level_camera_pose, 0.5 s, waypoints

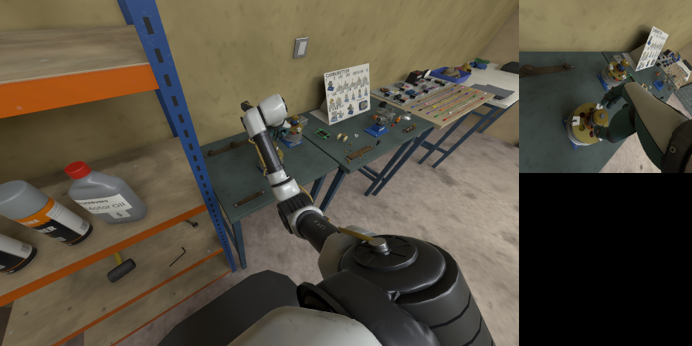R 60 441 588, -7 100 3, 41 0 91, 44, tips 15 17 124, 24 76 125, 6 77 125, -10 40 66, -21 39 60. Base. Head -31 46. Camera 611, 1 73 68, 100 -1 0
R515610397493600503541500591044t500500500i500500500m500500500r500500500l500500500 B500500500 E500500

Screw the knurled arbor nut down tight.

R520599398488599501523502597044t500499500
